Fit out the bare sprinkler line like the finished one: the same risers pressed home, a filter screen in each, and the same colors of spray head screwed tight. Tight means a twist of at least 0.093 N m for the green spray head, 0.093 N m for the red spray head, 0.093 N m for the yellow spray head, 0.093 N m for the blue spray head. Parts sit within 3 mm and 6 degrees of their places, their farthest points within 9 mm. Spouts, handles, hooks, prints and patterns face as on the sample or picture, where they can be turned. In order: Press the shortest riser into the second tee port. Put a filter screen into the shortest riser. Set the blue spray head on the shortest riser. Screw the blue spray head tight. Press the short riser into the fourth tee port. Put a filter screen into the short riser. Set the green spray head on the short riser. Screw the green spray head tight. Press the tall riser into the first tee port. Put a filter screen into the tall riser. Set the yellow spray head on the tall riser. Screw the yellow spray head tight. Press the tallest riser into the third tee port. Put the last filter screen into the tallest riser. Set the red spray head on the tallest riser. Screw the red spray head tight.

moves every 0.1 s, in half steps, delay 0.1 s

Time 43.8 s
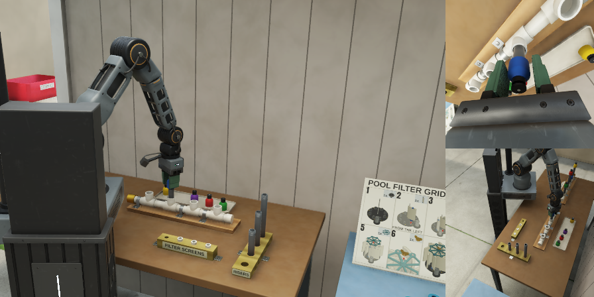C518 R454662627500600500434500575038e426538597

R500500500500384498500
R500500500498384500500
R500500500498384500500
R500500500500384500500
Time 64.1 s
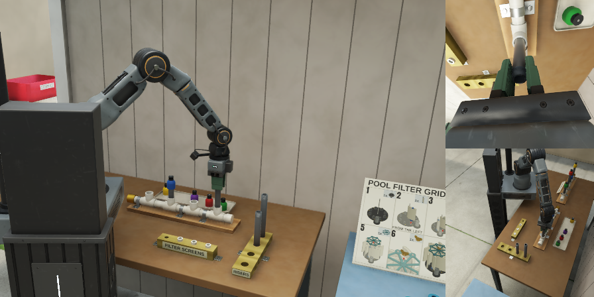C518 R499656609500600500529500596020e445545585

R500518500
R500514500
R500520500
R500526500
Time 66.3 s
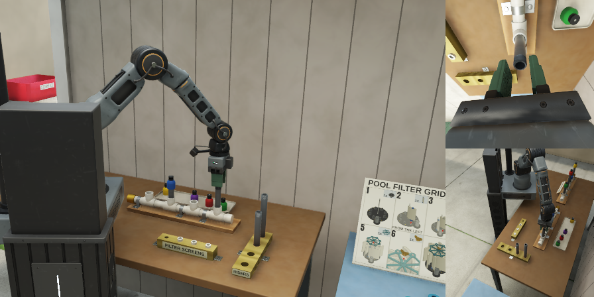C518 R499650608501600500525500597030e442542583

R472500427500474500500
R467536415500470500500
R467552415500468500500
R467556415498466500500
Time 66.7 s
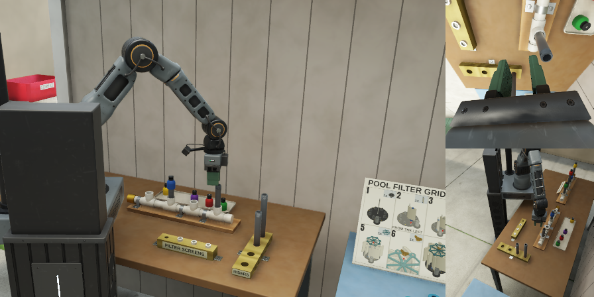C518 R494647596501600501508499600030e437536576

R467556415498466500500
R467556417498466500500
R467558417500468502500
R467556419500468502500
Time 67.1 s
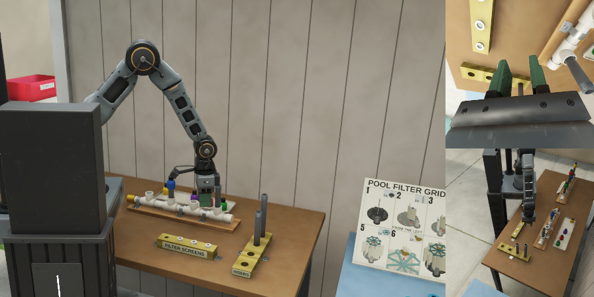C518 R487659578501600500483500599030e441538570

R468554425498470500500
R477552444498476498500
R485552463498484500500
R494542479
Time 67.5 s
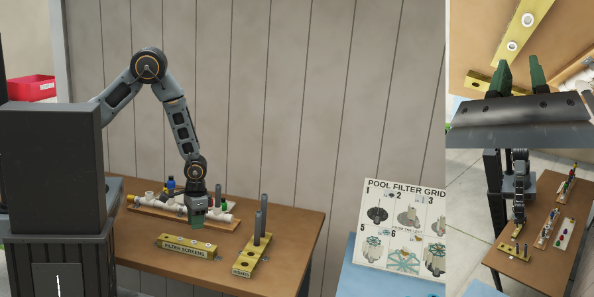C518 R481671562500600501463500593030e447543562

R499530492
R500516500
hold
hold
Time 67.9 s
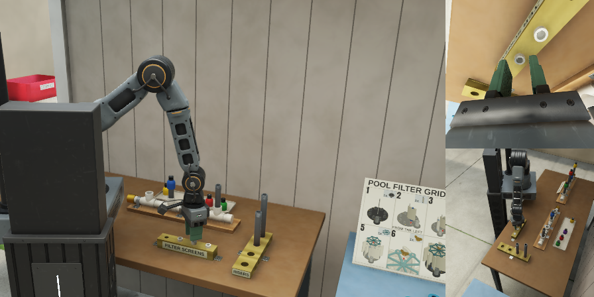C518 R480678560500600500460500592030e452548560

hold
R502514500
R504528500
R504532500
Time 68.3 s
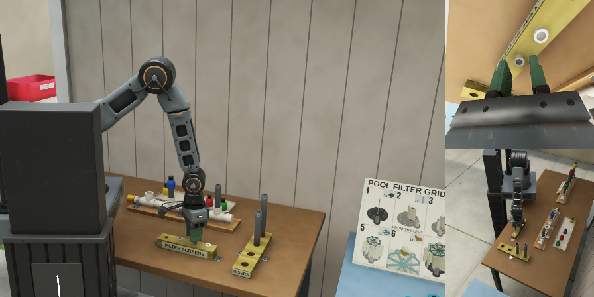C518 R480680560500600500460500592030e453549560

R502526500
R498514500
hold
R500502500
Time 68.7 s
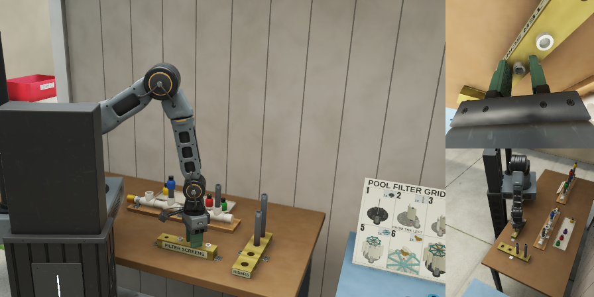C518 R481684560500600500460500592030e456553560

R500502500500500500485
hold
hold
hold
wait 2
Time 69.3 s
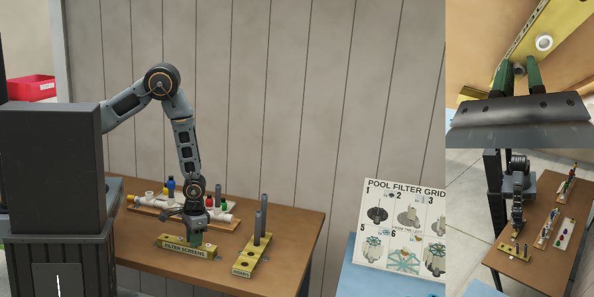C518 R481684560500600500460500592019e456553560

hold
hold
R498476500
R498446500
R500420500
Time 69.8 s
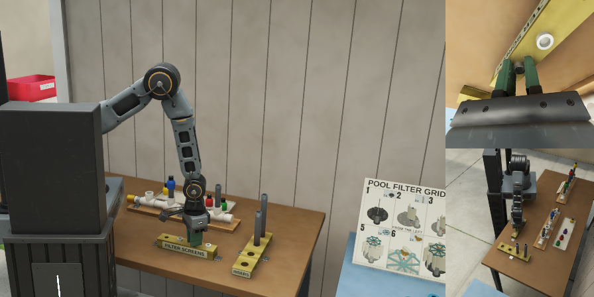C518 R481683560500600500460500592017e455552560

R504410504500498500500
R508410521500492500500
R515416539500486500500
R525432562500476500500
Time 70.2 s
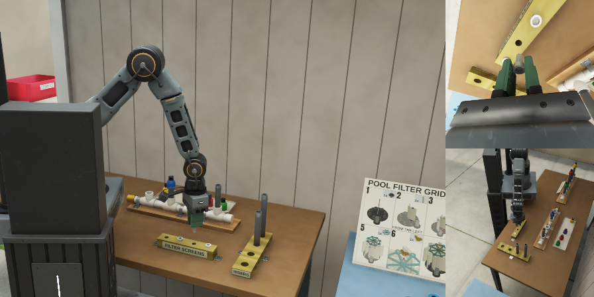C518 R482665561500600500458500591017e443539561

R532446579500466500500
R535456589500462500500
R535456589502462500500
R535456589502462500500
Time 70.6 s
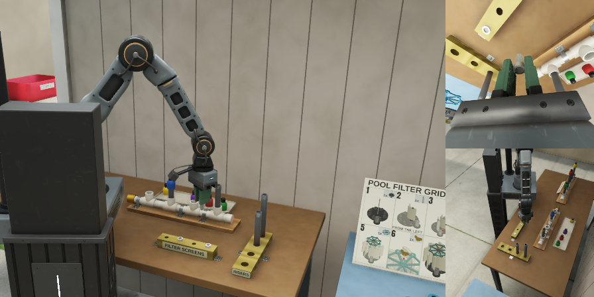C518 R487652577501600500440501580017e436534569

R535456589500462500500
R535458589500462500500
R533460585500464500500
R530470575502470500500
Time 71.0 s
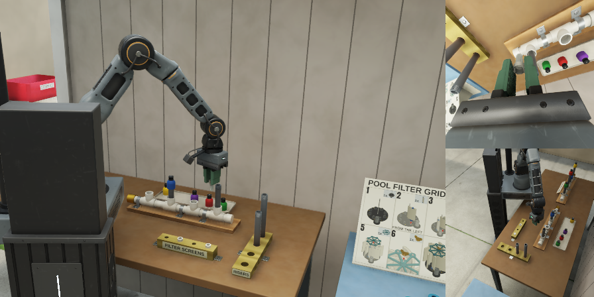C518 R494643596500600500420501560017e435535576

R525484562502476500500
R515504537500486500500
R507518515
R500516502
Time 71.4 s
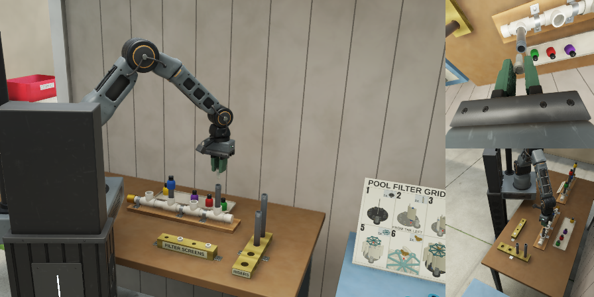C518 R499639609500600500411500545017e437538581

R500506500
hold
hold
R500516500
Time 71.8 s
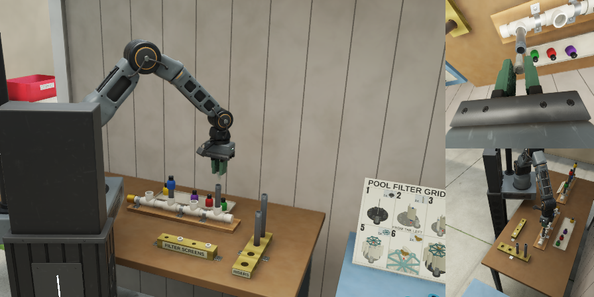C518 R499641609500600500411500545017e438538582

R498532502
R498542502
R500540500
R500536498
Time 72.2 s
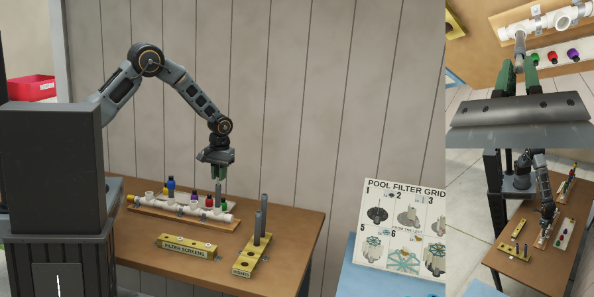C518 R499648609500600500411500545017e440541583

R500528500500500500513
R500518500
hold
hold
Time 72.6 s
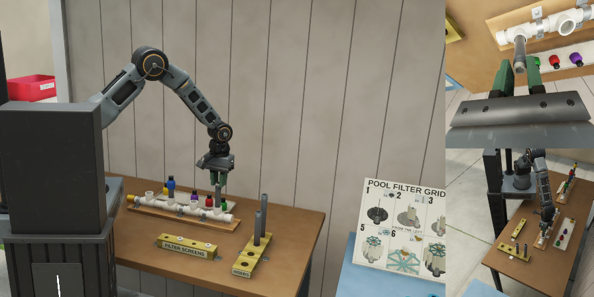C518 R499653609500600500411500545027e443544584

hold
hold
R500478502500488500500
R501460506500478500516
R502468518500470500500
